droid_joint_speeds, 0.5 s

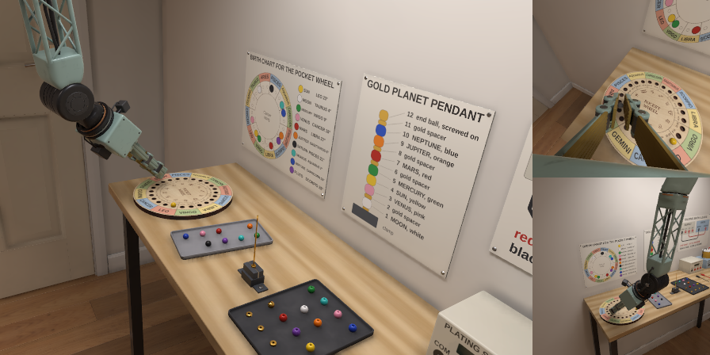R joints -42 51 119 -154 36 -6, 738 527 61, 66 25 -71, 35 -94 0, 12. Torso joints 153. Base. Camera 346 -568 564, 52 75 -41, 84 -54 8

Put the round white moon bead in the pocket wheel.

[0.00, 0.06, -0.01, -0.03, 0.04, 0.04, 0.95, 0.000, 0.000, 0.000, 0.000]
